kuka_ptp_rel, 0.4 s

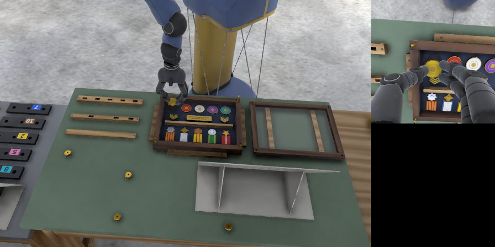R joints 12 126 -41 125 -50 15 64, 381 -702 82, -1 0 -100, 64 76 0, 20, tips 0 -20 177, 15 22 178, -15 22 178. Torso joints 631. Base. Camera 1185 -1227 1094, -51 38 -78, 59 81 1

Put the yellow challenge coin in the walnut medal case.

PTP_REL {A1 -0.75, A2 -1.69, A3 -0.29, A4 0.32, A5 0.30, A6 -2.19, A7 0.50}
GRIP(5.1)
